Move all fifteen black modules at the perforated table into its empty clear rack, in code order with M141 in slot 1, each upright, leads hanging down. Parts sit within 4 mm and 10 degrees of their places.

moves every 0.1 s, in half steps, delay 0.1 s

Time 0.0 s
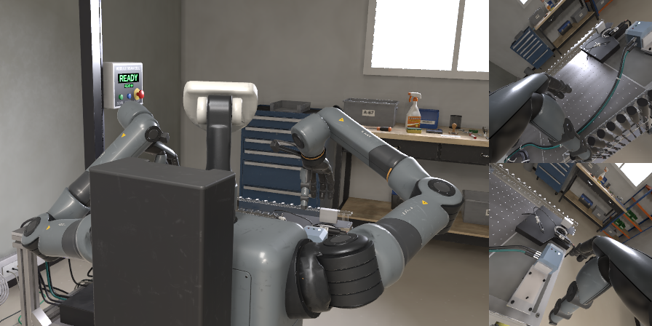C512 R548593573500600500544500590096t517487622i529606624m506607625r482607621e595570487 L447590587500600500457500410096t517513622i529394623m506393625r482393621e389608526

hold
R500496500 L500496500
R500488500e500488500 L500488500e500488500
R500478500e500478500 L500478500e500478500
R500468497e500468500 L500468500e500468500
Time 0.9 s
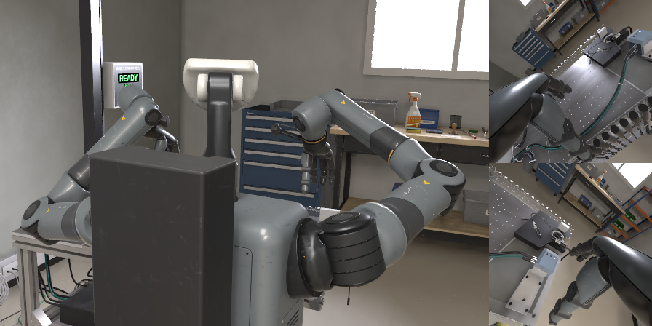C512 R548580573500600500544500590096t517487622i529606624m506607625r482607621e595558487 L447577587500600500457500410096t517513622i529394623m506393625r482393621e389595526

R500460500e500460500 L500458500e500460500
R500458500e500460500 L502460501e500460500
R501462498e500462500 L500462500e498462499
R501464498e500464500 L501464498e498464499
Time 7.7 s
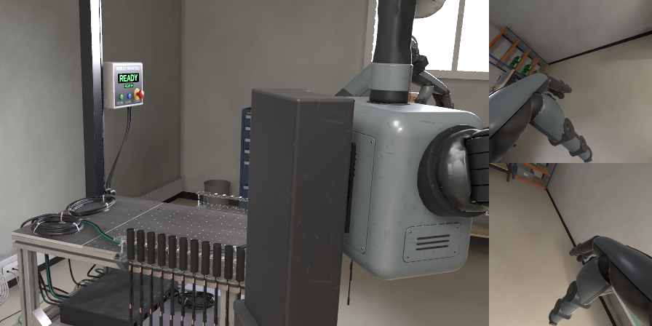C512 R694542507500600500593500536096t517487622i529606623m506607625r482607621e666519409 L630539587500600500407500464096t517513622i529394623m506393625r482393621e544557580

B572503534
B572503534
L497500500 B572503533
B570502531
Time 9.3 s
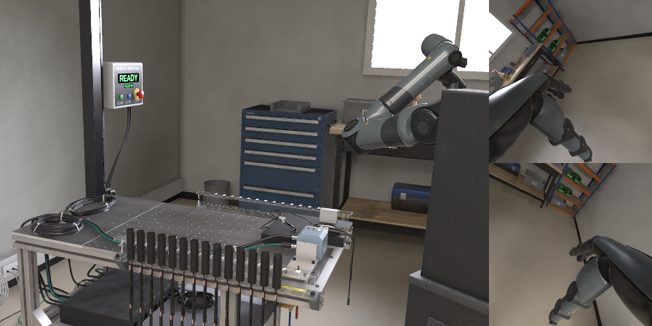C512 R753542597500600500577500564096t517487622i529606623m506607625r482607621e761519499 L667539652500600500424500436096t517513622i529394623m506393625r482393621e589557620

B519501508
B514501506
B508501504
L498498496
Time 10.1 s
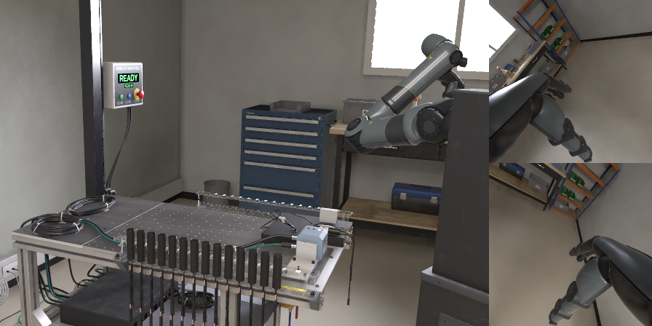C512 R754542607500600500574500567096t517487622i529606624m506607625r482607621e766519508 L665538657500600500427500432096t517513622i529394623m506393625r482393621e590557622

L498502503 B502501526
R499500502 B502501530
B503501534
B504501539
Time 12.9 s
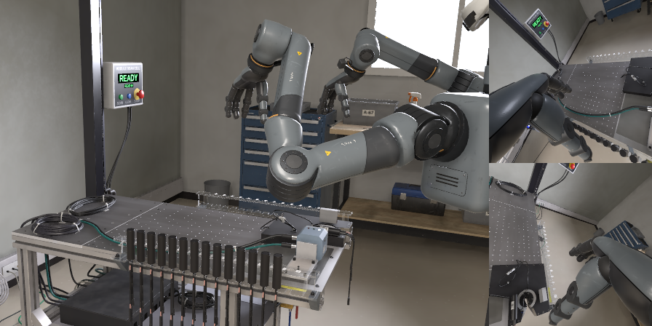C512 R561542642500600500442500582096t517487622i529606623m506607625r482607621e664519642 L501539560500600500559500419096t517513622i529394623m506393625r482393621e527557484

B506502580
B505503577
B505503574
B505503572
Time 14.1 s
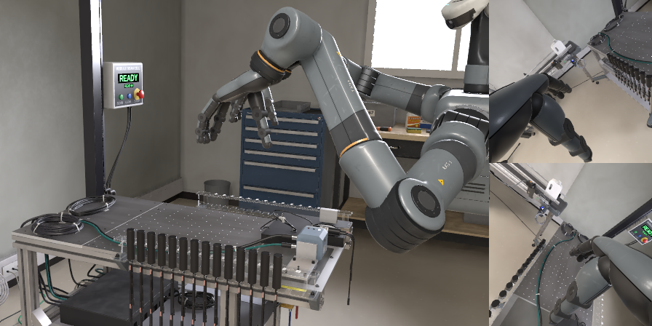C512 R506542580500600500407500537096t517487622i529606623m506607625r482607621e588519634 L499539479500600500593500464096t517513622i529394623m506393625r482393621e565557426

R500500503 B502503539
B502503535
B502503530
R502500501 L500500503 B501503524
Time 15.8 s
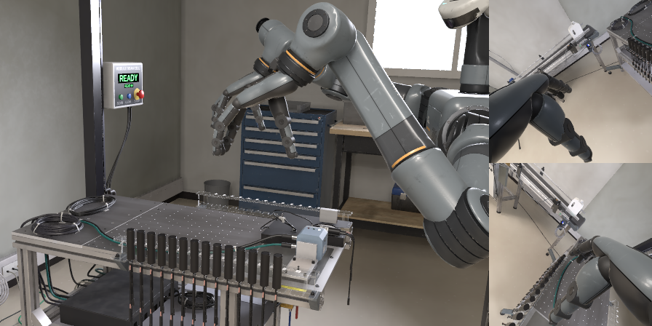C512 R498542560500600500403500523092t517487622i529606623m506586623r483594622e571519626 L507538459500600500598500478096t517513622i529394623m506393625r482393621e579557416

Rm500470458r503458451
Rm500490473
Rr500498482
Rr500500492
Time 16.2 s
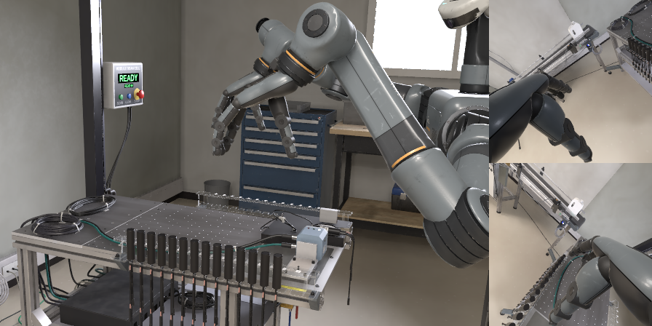C512 R498542560500600500403500523071t517487622i529605624m506544577r487541573e571519626 L506539459500600500598500478096t517513622i529394623m506393625r482393621e579557416

hold
Rr500500498
R503504500498498499500
R508510499495498496500
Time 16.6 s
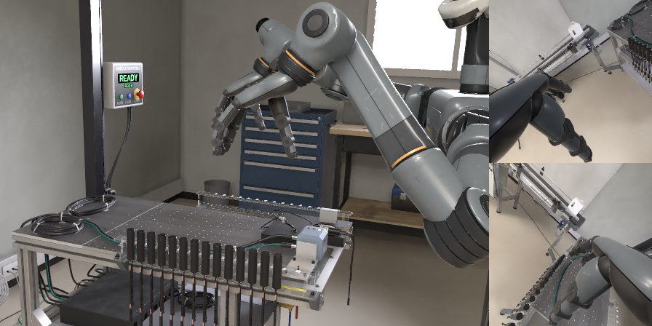C512 R498542560500600500403500523071t517487622i529605624m506544575r487541567e571519626 L506539459500600500598500478096t517513622i529394623m506393625r482393621e579557416

R514514498492496494500e509502514
R518518496490494493500e511498516
R524522495487494490500e512500517
R529528495484494488500e514506521
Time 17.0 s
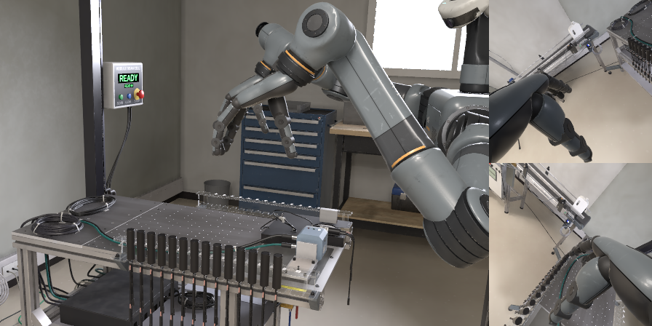C512 R501545559505600494402506519071t517487622i529605624m506544575r487540567e573520629 L506539459500600500598500478096t517513622i529394623m506393625r482393621e579557416

R536530492481492485500e519508527
R542532492479492481500e523506530
R546532492476494479500e526510532
R553530490471494478500e529506532
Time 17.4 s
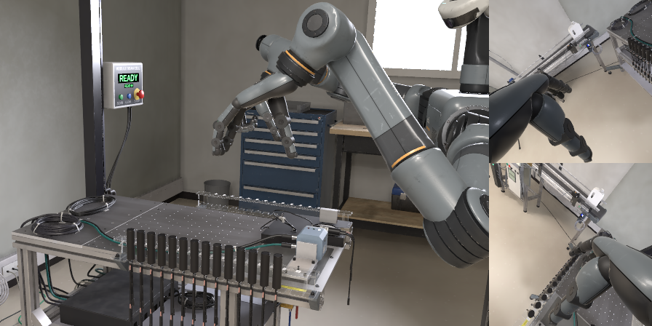C512 R510552557517597481403520512071t517487622i529605624m506544575r487540567e578521635 L506539459500600500598500478096t517513622i529394623m506393625r482393621e579557416

R557528488468496476500e533508536
R563524487463500472500e536506535
R565518487459504468500e542506537
R564512489454510468500e548508539
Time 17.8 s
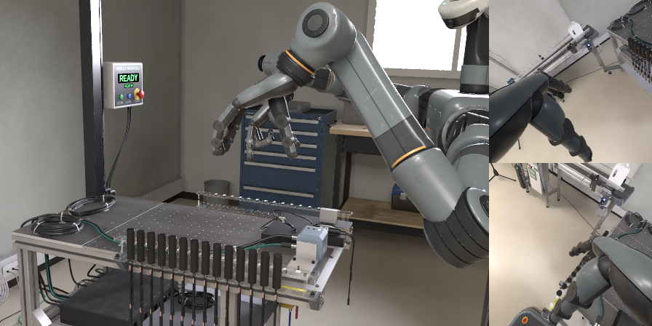C512 R523557553534584458408539503071t517487622i529605624m506544575r487540567e586522643 L506538459500600500598500478096t517513622i529394623m506393625r482393621e579557416

R560502491452514464500e552508540
R555492494449520461500e556508538
R544486498448528460500e560508536
R530478503446534456500e563502533
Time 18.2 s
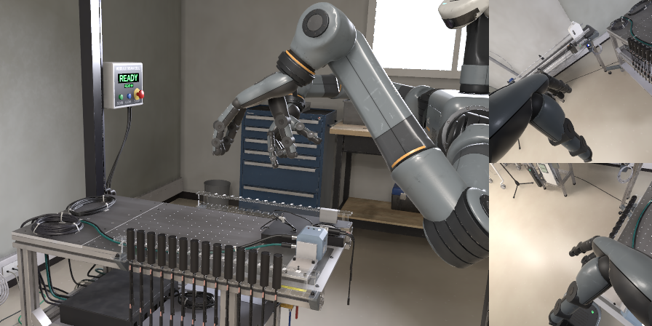C512 R536556550546552428421561495071t517487622i529605624m506544575r487540567e598524651 L506539459500600500598500478096t517513622i529394623m506393625r482393621e579557416

R513472513444542455500e567502531
R493470525445550453500e568500527
R474472541446556451500e567492521
R455476559448564450500e568490517
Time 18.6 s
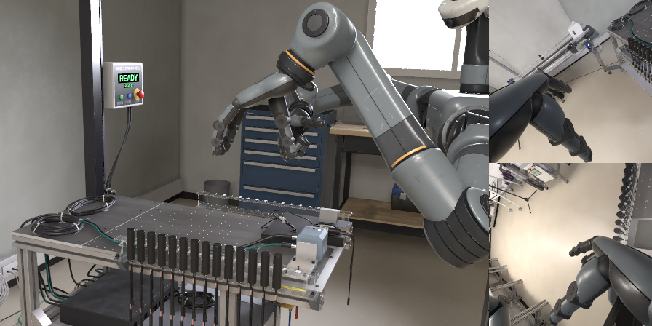C512 R537548552527504404443581488071t517487622i529605624m506544575r487540567e612523657 L506539459500600500598500478096t517513622i529394623m506393625r482393621e579557416

R439484579450570450500e567490514
R429494599452574448500e563490510
R426508620454578448500e556490505
R430526638456580446500e552488502
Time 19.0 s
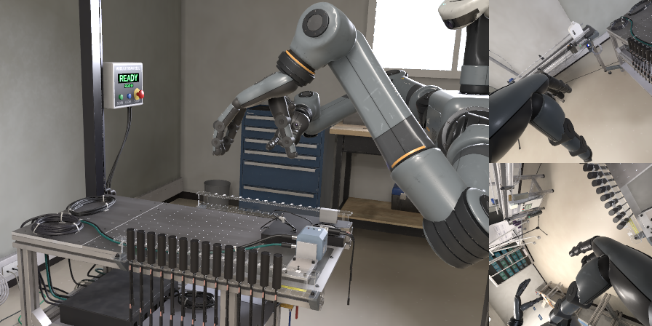C512 R522544571470469410468592478071t517487622i529605624m506544575r487540567e626521659 L506538459500600500598500478096t517513622i529394623m506393625r482393621e579557416

R441542649457580444500e548486499
R458558657458580443500e547486498
R480574661459580441500e544486496
R504586659461580440500
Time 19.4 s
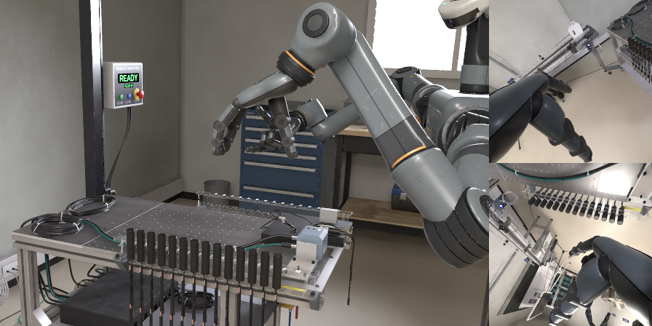C512 R508557610410475464492590457071t517487622i529605624m506544575r487540567e636518658 L506539459500600500598500478096t517513622i529394623m506393625r482393621e579557416

R528592647462574441500
R550596636459574441500
R566592618458570443500
R576586598460566444500
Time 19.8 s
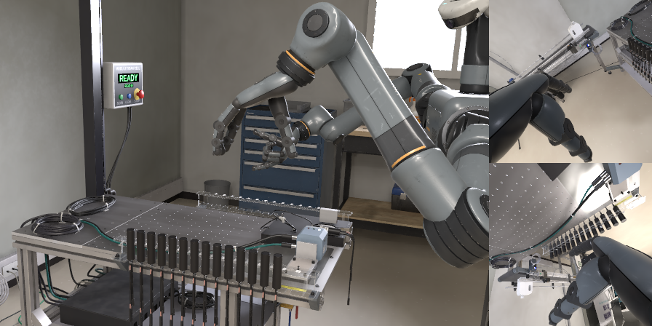C512 R515576638401509513499577436071t517487622i529605624m506544575r487540567e643515656 L506538459500600500598500478096t517513622i529394623m506393625r482393621e579557416

R582576578459564446500
R582564560458560450500
R580552541458556456500
R575540524459552458500
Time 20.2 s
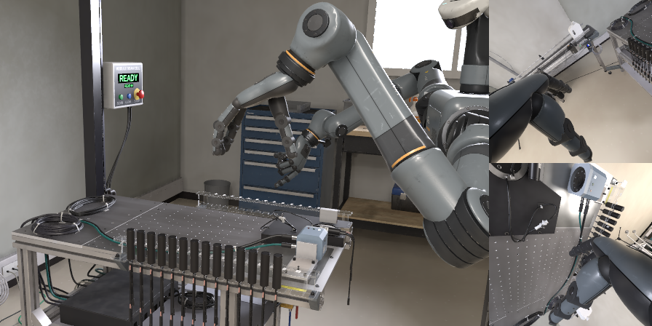C512 R533594655427553543491554417071t517487622i529605624m506544575r487540567e648512655 L506539459500600500598500478096t517513622i529394623m506393625r482393621e579557416

R565526507459548461500
R556514495460544464500
R548506486461538468500
R542500482462534471500
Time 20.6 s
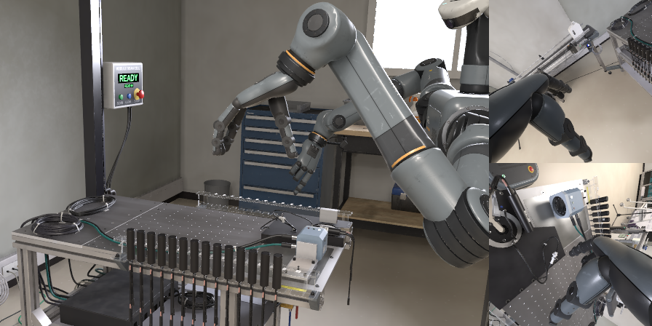C512 R548601656461582541472532409071t517487622i529605624m506544575r487540567e650511654 L506538459500600500598500478096t517513622i529394623m506393625r482393621e579557416

R535492477464530475500
R528488473467526477500
R523484473469522479500
R519482472471518483500
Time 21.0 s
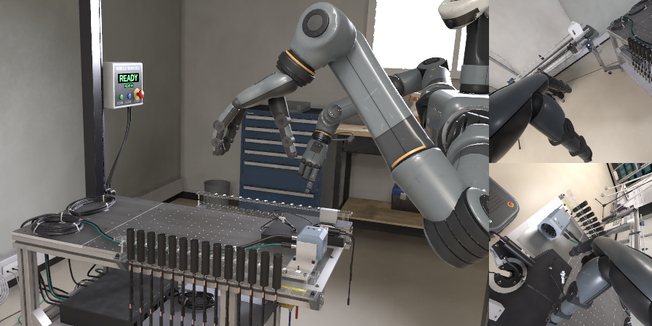C512 R558600650487597521456513411071t517487622i529605624m506544575r487540567e651511654 L506538459500600500598500478096t517513622i529394623m506393625r482393621e579557416

R515482474474516485500
R511484479480512487500
R509486482483510489500
R507488485486508492500
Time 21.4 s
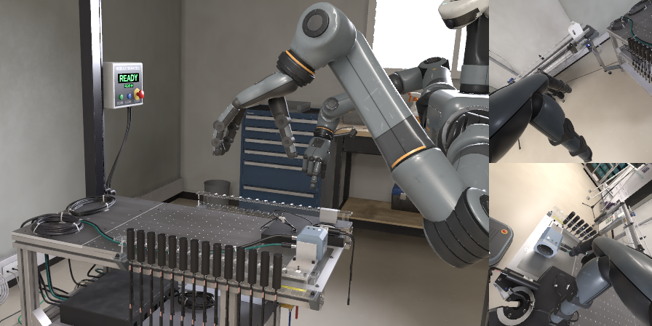C512 R561597644496600507449504414071t517487622i529605624m506544575r487540567e651511653 L506539459500600500598500478096t517513622i529394623m506393625r482393621e579557416

R506492489491504496500
R502496494494502498500
R500498497
hold
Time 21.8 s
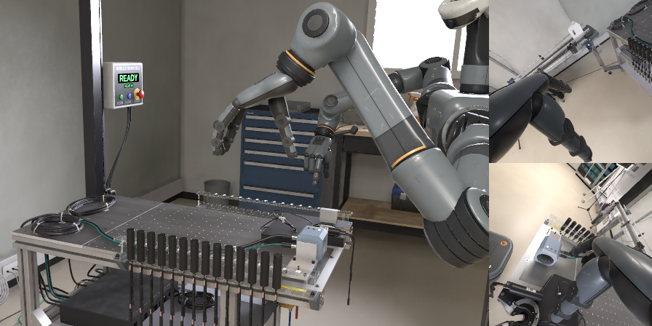C512 R562595642500600500446500416071t517487622i529605624m506544575r487540567e652511653 L506538459500600500598500478096t517513622i529394623m506393625r482393621e579557416

R500500500
hold
Rt500502501i499494502
R502512501t500507502i499487502
R502530501t500511502i499485501
R500552500t500510501i499489500
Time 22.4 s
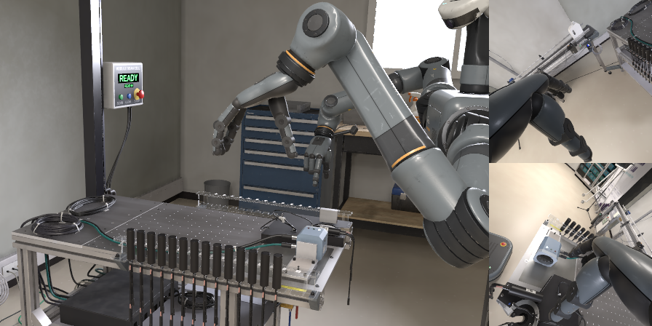C512 R562597642500600500446500416061t517492623i528595626m506544575r487540567e650511654 L507538459500600500598500478096t517513622i529394623m506393625r482393621e579557416

R503570500501500498500t500512500i499491500
R503578500t500510500i500496500
R503578500t500510500i500497500
R501560498t500503500i500497500
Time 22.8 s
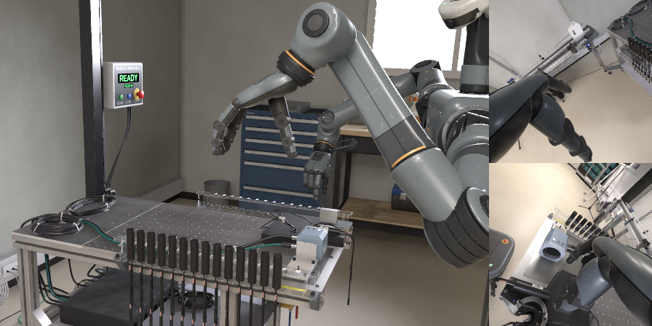C512 R562612642501600500446500416042t517506624i527585625m506544575r487540567e644515657 L506539459500600500598500478096t517513622i529394623m506393625r482393621e579557416

R500542500t500502500
R500520500t500498500i500501500
Rt500505499i500494499m500500499r500500499
Rt500499500i500499500r500499500
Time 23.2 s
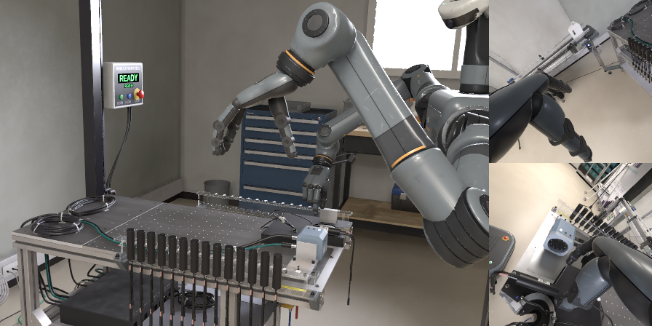C512 R562620642500600500446500416039t517508624i527583625m506544575r487540567e641517658 L506539459500600500598500478096t517513622i529394623m506393625r482393621e579557416

Rt500501500i500497500r500499500
R500500500t500501500i500498500r500500501
R499504502498500496500t500508500i500495500m500500501
R499508502497500490500t500510500i500495500
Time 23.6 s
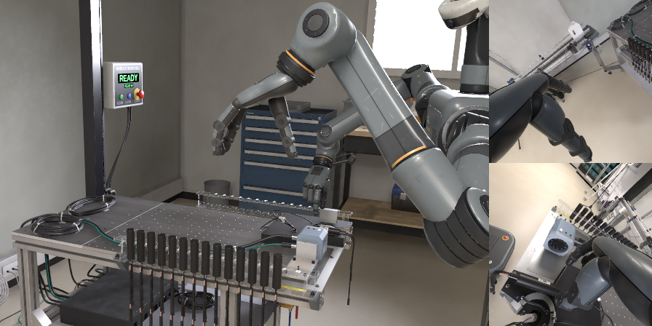C512 R562620642501600500446501416034t517511624i526578625m506544574r487540567e640517658 L506538459500600500598500478096t517513622i529394623m506393625r482393621e579557416

R498516503495500484500t500504500i500495500
R496522505491498478500t500503500
R495524504489498474500t500501500i500497500r500500499
R495526504489500471500t500509498i499490498m500500498r500500498
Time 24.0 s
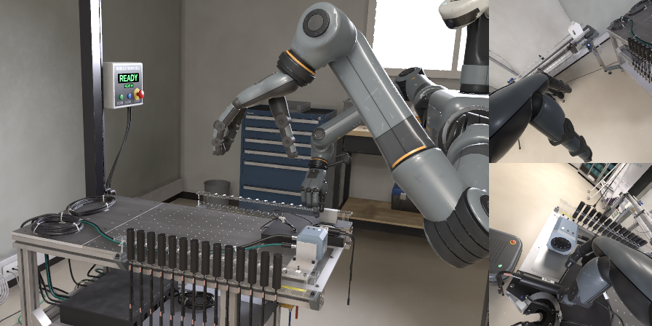C512 R562624643514599495447503415024t517518624i526573625m506544575r487540567e632522659 L507538459500600500598500478096t517513622i529394623m506393625r482393621e579557416

R495526504489500471500t500501500i500499500m500500499r500500499
R495528504491500473500t499500500i500503500
R498532503493500477500t500498501m500500501r500500501
R499538502495500481500
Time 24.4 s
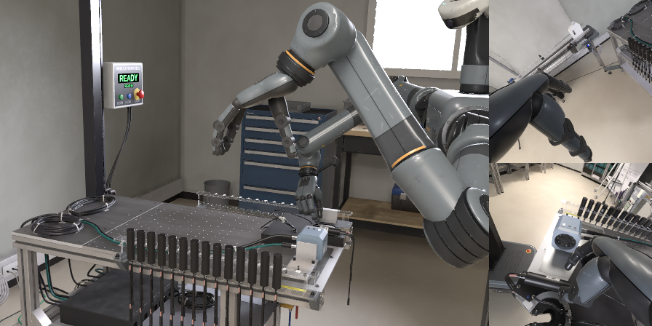C512 R562630643534593487448507415020t517521623i526571625m506544574r487540566e621530659 L506538459500600500598500478096t517513622i529394623m506393625r482393621e579557416

R499536502
R499532502
R500520500
hold
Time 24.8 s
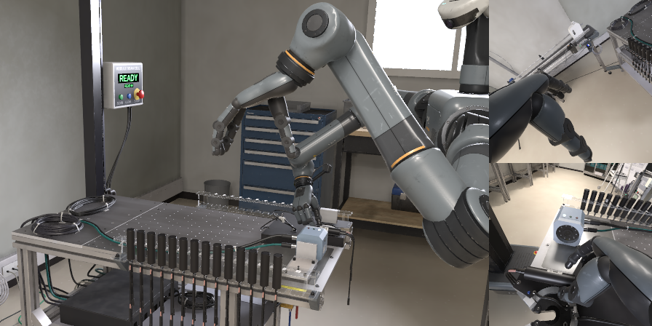C512 R562638643540590485449509415021t517520624i526572625m506544575r487540567e616535659 L506539459500600500598500478096t517513622i529394623m506393625r482393621e579557416

hold
R501500498500498500500t500504499i500499500
Rt500507499i500496500
R500500500500500500500t500506500
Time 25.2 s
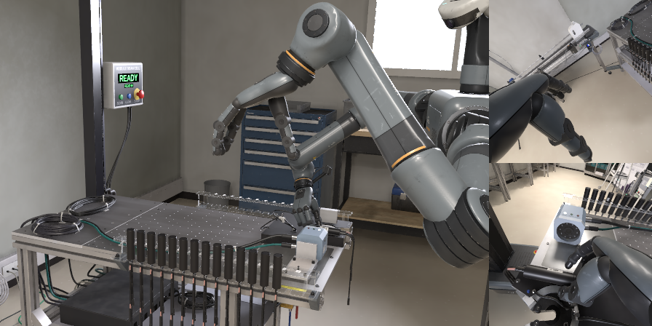C512 R562638643540591486449509414017t517524623i526571625m506544575r487540567e616535659 L506539459500600500598500478096t517513622i529394623m506393625r482393621e579557416

Ri500496500
Rt500503500i500496500
Rt500503500i500496500
Rt500504500i500496500
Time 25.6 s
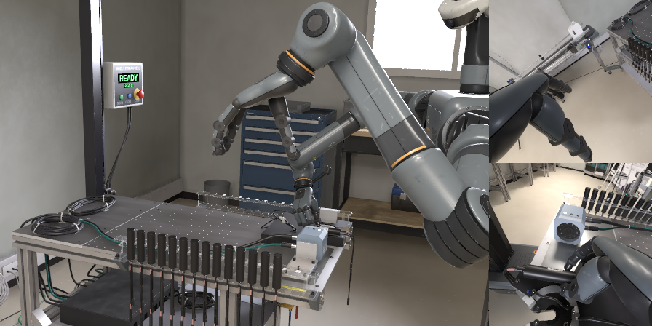C512 R562638643540591486449509414010t517528624i525566625m506544575r487540567e616535659 L506538459500600500598500478096t517513622i529394623m506393625r482393621e579557416

Rt500499500i500499500
Rt500503499i500496499m500500499r500500499
R500498500t500506498i499495498m500500497r500500497
R501490498
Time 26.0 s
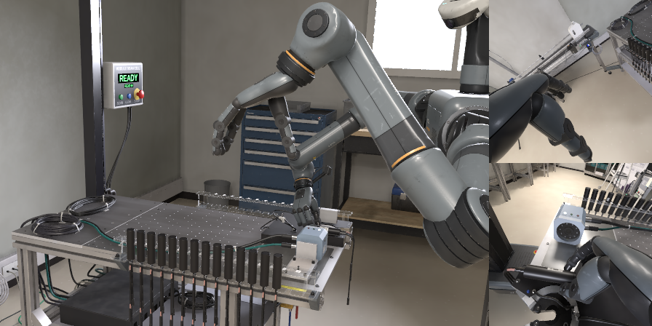C512 R562638643540591486449509414009t517529623i525565625m506544574r487540565e616535659 L506539459500600500598500478096t517513622i529394623m506393625r482393621e579557416

R501482498t501506499i500495499m500500497r500500497
R503474500m500500497r500500497
R504470498i499494499m500500497r500500497
R508470496m500500497r500500497
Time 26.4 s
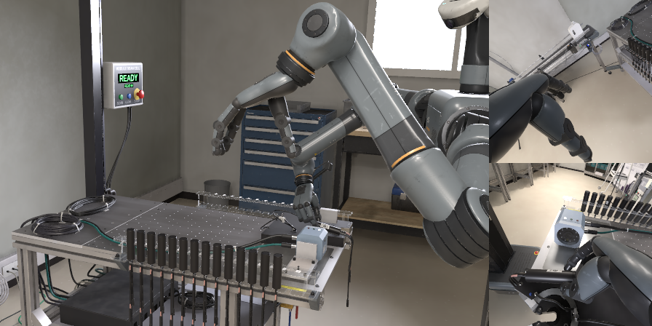C512 R562633643540591486449509414008t516529623i525565625m506544570r487540561e619532659 L506539459500600500598500478096t517513622i529394623m506393625r482393621e579557416

R511470496
R511474496m500500497r500501498
R510480497
R507488498
